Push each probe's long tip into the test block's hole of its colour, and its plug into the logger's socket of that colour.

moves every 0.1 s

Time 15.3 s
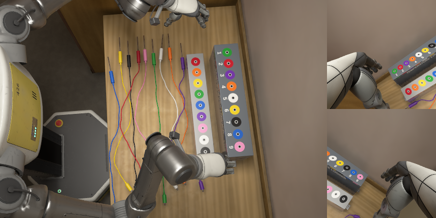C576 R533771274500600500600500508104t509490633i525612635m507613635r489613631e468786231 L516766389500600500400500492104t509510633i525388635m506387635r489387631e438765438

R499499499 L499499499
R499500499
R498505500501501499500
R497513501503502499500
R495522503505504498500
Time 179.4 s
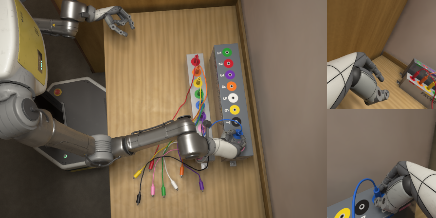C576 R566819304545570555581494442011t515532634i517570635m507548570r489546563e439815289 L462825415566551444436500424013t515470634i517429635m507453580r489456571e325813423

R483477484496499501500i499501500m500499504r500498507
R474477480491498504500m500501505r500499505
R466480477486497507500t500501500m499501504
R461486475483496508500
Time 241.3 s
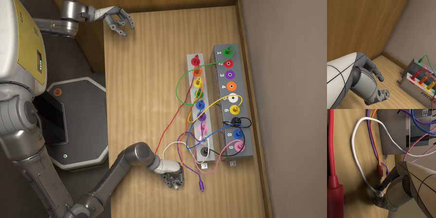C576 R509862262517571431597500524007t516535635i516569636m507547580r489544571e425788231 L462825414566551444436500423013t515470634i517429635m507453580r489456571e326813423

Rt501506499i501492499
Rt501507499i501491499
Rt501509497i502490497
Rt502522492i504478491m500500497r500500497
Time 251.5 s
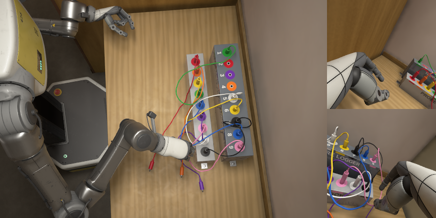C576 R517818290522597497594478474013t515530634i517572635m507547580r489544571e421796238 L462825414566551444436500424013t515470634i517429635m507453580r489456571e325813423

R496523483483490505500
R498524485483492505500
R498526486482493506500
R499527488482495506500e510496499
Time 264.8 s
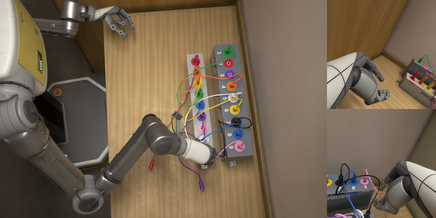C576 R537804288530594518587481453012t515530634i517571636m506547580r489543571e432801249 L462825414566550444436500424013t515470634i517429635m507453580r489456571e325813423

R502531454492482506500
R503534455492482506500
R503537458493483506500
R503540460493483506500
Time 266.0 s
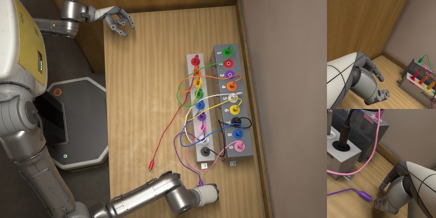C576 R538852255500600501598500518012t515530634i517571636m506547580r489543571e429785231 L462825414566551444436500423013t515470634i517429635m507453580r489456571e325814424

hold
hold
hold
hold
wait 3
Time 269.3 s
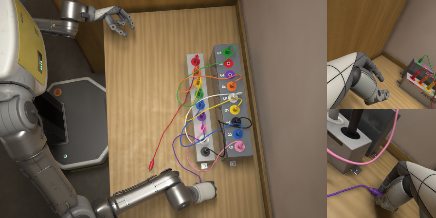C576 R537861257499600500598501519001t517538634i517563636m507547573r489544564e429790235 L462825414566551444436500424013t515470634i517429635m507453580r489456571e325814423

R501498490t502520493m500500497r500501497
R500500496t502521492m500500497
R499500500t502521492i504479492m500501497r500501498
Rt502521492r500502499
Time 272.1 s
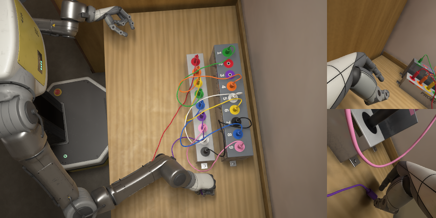C576 R538856255509588453598500519012t515531634i516571636m507547580r489543571e428797241 L462825414566551444436500423013t515470634i517429635m507453580r489456571e325814423

R498498504480500496500t500499500
R499496505481500497500
R498494507483500497500
R498494506487500498500
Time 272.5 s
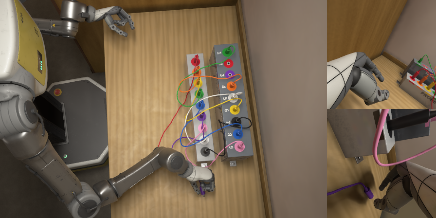C576 R538854256513573433598500519013t515530634i517571635m507547580r489543571e430800246 L462825414566551444436500423013t515470634i517429635m507453580r489456571e325814423

R498496504
hold
hold
hold
R498506500500496499500
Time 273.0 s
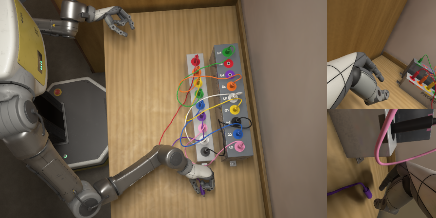C576 R538854257513571431598501519013t515530634i517571635m507547580r489543571e431801247 L462825414566551444436500423013t515470634i517429635m507453580r489456571e325814423

R498513499500492499500
R497517499500492499500
R499515499500495499500
R499513501
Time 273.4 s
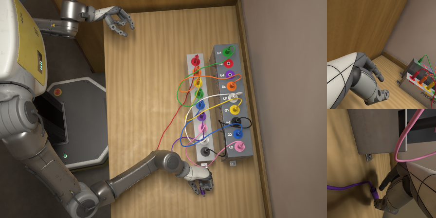C576 R538860256520571432596500528013t515530634i517571635m507547580r489543571e428801246 L462825414566551444436500423013t515470634i517429635m507453580r489456571e325814423

R499508501
R499503501
hold
hold
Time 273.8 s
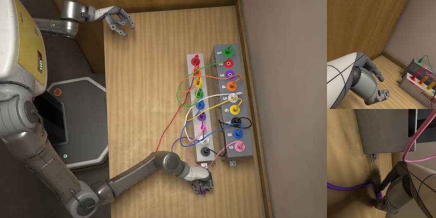C576 R538862256521570432596499528013t515530634i516571635m507547580r489543571e428802247 L462825414566551444436500424013t515470634i517429635m507453580r489456571e325814423

hold
Rt501504500i500498500
Rt501505500i500496500
hold
Rt501506500i500495500
R499501500t501507499i500495500
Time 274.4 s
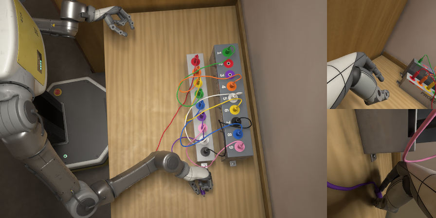C576 R538862256520570432596500528010t515532635i516568635m507547580r489543571e428802247 L462825414566551444436500424013t515470634i517429635m507453580r489456571e326814423

Rt501507499
Rt502508499i501494500
Ri501494500
Rt501504500i501495500
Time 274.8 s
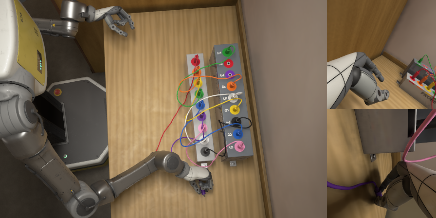C576 R538862256521570432596500528004t516536635i517564636m507547580r489543571e428802247 L462825414566551444436500423013t515470634i517429635m507453580r489456571e326814423

Rt501514496i502486495m500500498r500500499
Rt503526489i505474488m500500496r500500497
Rt504536482i507466481
R498500500t505536482i507468482m500500497r500500497
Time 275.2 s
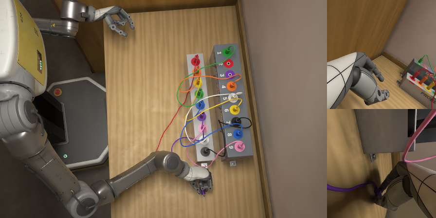C576 R538862256521570432596499528001t516537634i517562636m507548577r489543569e428802247 L462825414566551444436500423013t515470634i517429635m507453580r489456571e326814423

R498496500t504536483i507466482m500500497r500500497
R499490500t504535484m500500497r500500497
R499483500t503532486i506468484m500500497r500500497
R498476501501501500500t502524491i504476490m500500497r500501497
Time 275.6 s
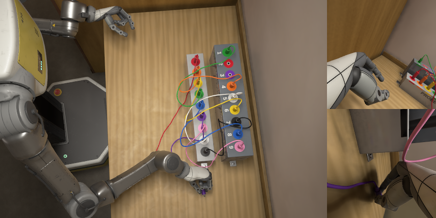C576 R538859256520571432596500528001t516538634i517562636m507548574r489544565e428801246 L462825414566551444436500424013t515470634i517429635m507453580r489456571e325814423

R498469502502502499500t502517495i503483494m500500497r500501497e501490489
R498460504505505496500t501517495m500500497r500501497
R498453507509508494500t502517494i499482493m500500497r500501497
R496451511512511493500t502519493i501480492m500500497r500501498
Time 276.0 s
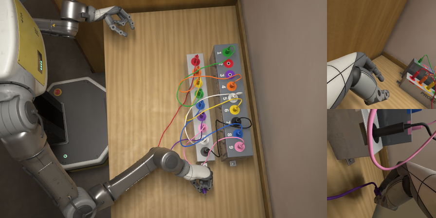C576 R537844258520575436597493522002t516537635i518563636m507548570r489545561e427798242 L462825414566551444436500424013t515470634i517429635m507453580r489456571e325814423

R496450515513512492500t503523491i503477490m500501498r500502499
R494452520513512491500t503527490i505474489e503505508
R493454525513512491500t504530488i505471487e506507512
R493457529513513492500t504532486i503468484
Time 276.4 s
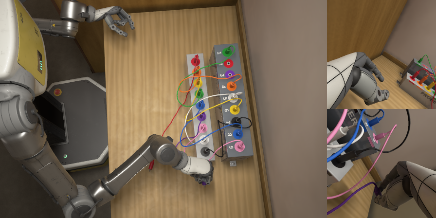C576 R535825265520583449598479503002t516538634i518563636m507549568r489547560e427800244 L462825414566551444436500423013t515470634i517429635m507453580r489456571e325813423

R493460533513513492500t505535483i506465481
R492463536513512492500t505535483
R492467539513512491500t505535483
R492470542513512491500t505535484e517514538
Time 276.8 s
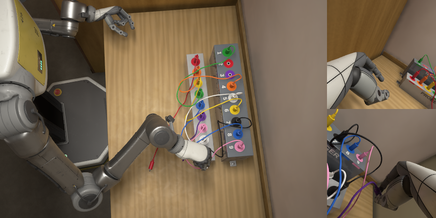C576 R532811280522590462593469482001t517538634i518563636m507549568r489547560e432806256 L462825414566551444436500423013t515470634i517429635m507453580r489456571e325814423

R492474544513512492500t505535484e518513541
R493477545513512492500t505535484e518512545
R494479546513512492500t505535483e517511548
R495482548513512492500t505535483e516509550
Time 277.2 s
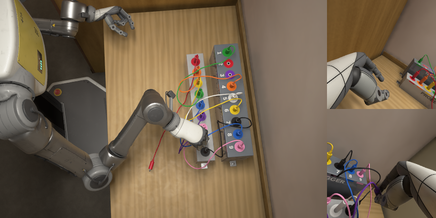C576 R530801298528593475584464460001t517538634i518563636m507549568r489547560e438811273 L462825414566551444436500423013t515470634i517429635m507453580r489456571e325813423

R496485549513512492500t505535483e514507550
R497487549514512492500t505535484e509507556
R498489549514512491500t505535484e506505558
R500491549513512491500t505535484e505502554
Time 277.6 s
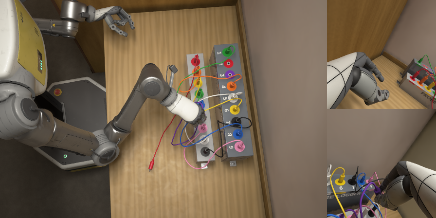C576 R529796319536593488572465440001t517538634i518563636m507549568r489547560e442814295 L462825415566551444436500423013t515470634i517429635m507453580r489456571e325813423

R502494549513512492500t505535484e505498549
R505496548513512492500t505535484e504495547
R508498548514511492500t505535484e503494545
R512501547514511491500t505535484e504492540
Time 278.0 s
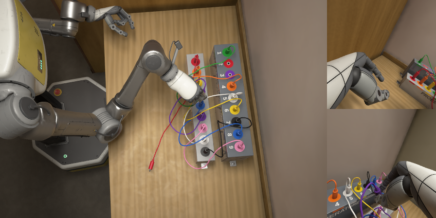C576 R532794339545589498556470423001t517538634i518563636m507549568r489547560e444812315 L462825415566551444436500423013t515470634i517429635m507453580r489456571e325813423

R516504545514511491500t505535483e513488527
R521509541513511492500t505535483e519485517
R526513536514512492500t505535483e522483513
R531517530514512491500t505535484e522482510
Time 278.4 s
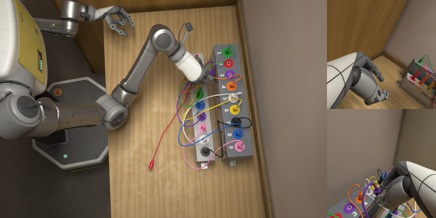C576 R541798357556583506539480410001t517538634i518563636m507549568r489547560e450807324 L462825415566550444436500423013t515470634i517429635m507453580r489456571e325814423

R535521523514511491500t506535484e520483509
R535525515514510492500t506535484e517485507
R532527509513510493500t506535484e515486504
R526526503511508494500t506535484e512489503
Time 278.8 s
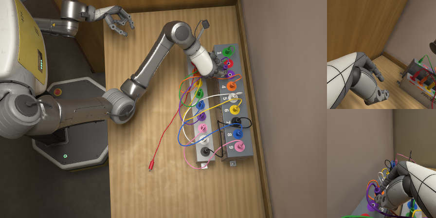C576 R555807366566574511522494403001t517538634i518563636m507549568r489547560e457800328 L462825415566551444436500423013t515470634i517429635m507453580r489456571e325813423

R521523500507505496500t506535484
R513516499504502498500t506535484
R505507499502501499500t506535484
R500502498t504533485i506467483
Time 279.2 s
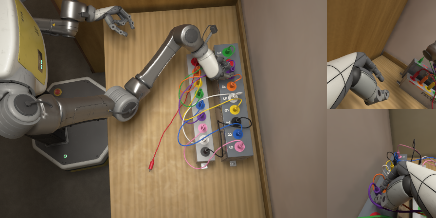C576 R562814366570570512517500401001t517538634i518563636m507549568r489547560e459798329 L462825415566551444436500423013t515470634i517429635m507453580r489456571e325813423

Rt503525490i504474489m500500499r500500499
Rt502518494i503482493
Rt502518494
Rt502518494i503481493
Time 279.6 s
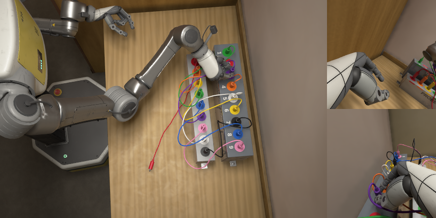C576 R562814366570570512517500401002t516538635i519563636m507549567r489547559e459798329 L462825415566550444436500423013t515470634i517429635m507453580r489456571e325813423

R499499498t502518494
Rt502519494
R499499498t502519494m500500501r500500501
Rt502519494
